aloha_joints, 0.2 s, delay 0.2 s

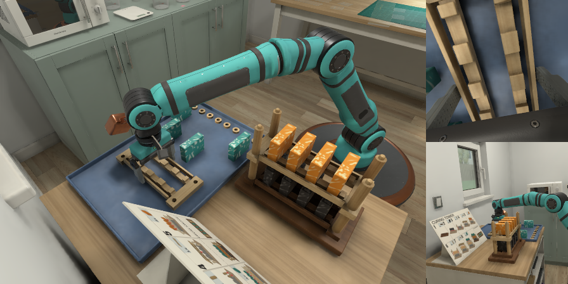R joints 23 35 64 0 81 64, 919 -359 831, 0 0 -100, 100 5 0, 110. Camera 1153 128 1436, -50 -51 -70, -71 71 -1
[0.396, 0.610, 1.117, 0.002, 1.412, 1.123, 1.00]

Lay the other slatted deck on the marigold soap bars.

[0.396, 0.609, 1.132, -0.002, 1.396, 1.124, 1.00]
